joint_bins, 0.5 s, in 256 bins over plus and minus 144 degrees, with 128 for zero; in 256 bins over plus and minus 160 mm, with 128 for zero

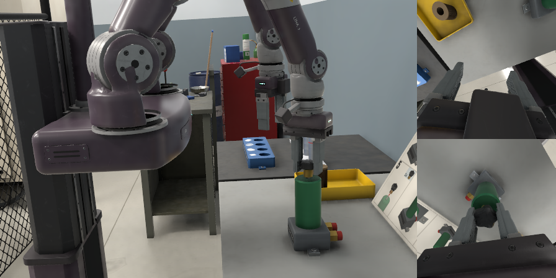R joints -29 32 27 94 0 27 -27, 405 4 181, 0 0 -100, -83 56 0, 37. L joints 7 20 14 126 0 20 -42, 355 226 238, 0 0 -100, -57 -82 0, 82. Torso joints 870. Base. Camera 216 -948 496, -3 97 -24, 100 1 -6

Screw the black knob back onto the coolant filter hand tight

128 128 128 128 128 128 185 72 128 128 128 128 128 128 128 223 128 128 128 128
